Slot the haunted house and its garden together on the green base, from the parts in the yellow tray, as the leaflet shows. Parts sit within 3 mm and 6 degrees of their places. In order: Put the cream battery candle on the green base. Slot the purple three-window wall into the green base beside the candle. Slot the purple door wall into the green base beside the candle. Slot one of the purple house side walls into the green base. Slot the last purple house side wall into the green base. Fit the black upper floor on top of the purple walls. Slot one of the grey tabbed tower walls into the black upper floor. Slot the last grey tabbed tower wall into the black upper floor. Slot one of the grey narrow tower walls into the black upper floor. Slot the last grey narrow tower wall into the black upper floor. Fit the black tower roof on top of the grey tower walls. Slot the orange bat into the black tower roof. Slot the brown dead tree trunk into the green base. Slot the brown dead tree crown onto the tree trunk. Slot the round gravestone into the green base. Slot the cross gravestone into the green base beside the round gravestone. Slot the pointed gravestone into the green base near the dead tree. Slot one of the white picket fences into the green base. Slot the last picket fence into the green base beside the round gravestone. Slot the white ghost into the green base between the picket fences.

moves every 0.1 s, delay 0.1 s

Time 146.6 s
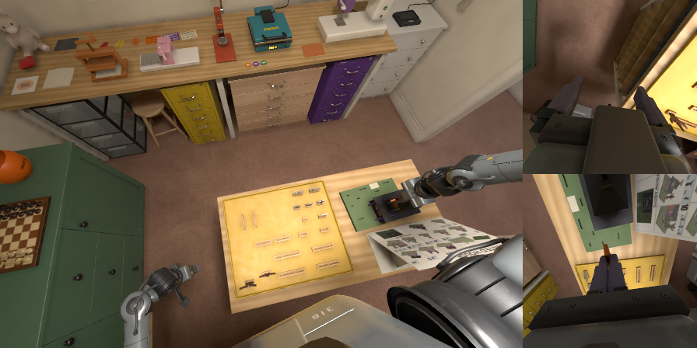C569 R636691295500600500525500403005e632547278 L419727224500600500589500545093e434642147 E477569

R551499506500499499500
R545503505
R534509504
R520510502
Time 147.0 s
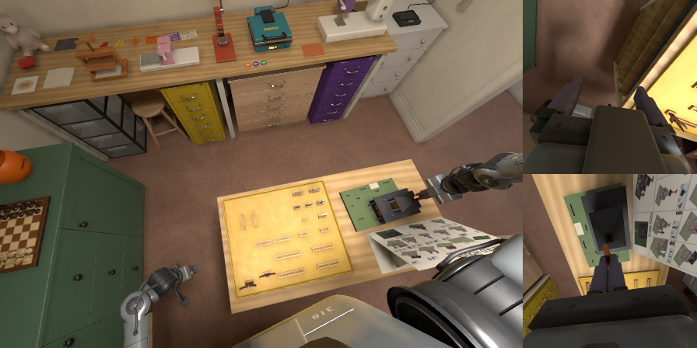C569 R660691298500600500526500403005e634553276 L419726224500600500589500545093e435642147 E477569

R507508501
R502504501
R500502500
hold
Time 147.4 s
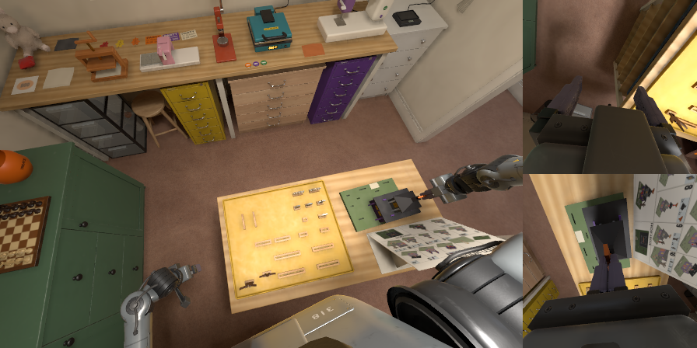C569 R663694299500600500526500403005e635555275 L419726224500600500589500545093e435642147 E477569

hold
hold
R499502500500499500500
R499504500500498500500
R499504500
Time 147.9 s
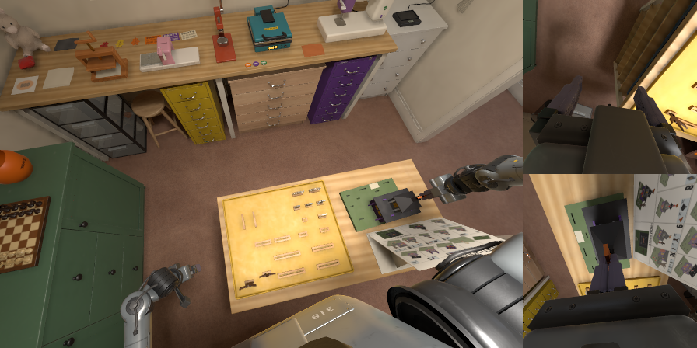C569 R663694299500600500527500404005e635556275 L419726224500600500589500545093e435642147 E477569

R500504500
R500504500
R500504500
R500504500
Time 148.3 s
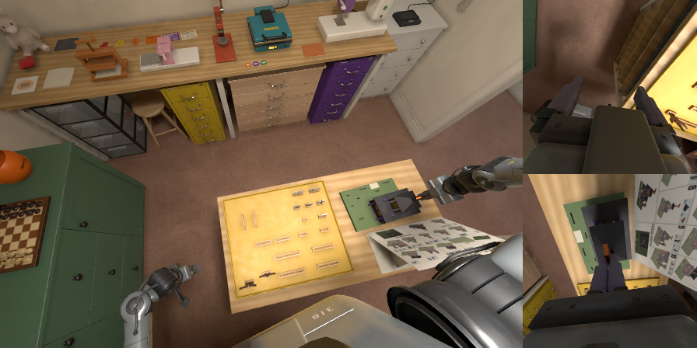C569 R663696299500600500528500404005e636558275 L419726224500600500589500545093e435642147 E477569

R500504500
R500505500
R500504500
R500502500
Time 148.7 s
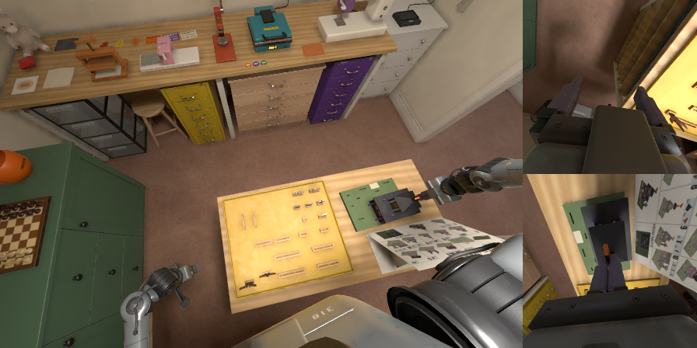C569 R663698299500600500528500404005e637560274 L419726224500600500589500545093e435642147 E477569

hold
hold
R500500500500500500513
hold
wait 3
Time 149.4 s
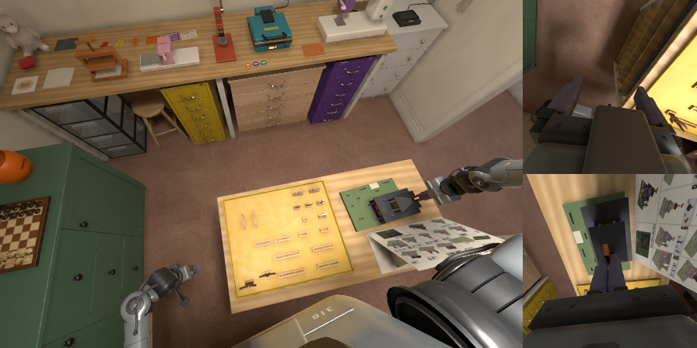C569 R663698299500600500528500404019e637560274 L419726224500600500589500545093e435642147 E477569

hold
R500498500500500500510
R500486500
R496475498
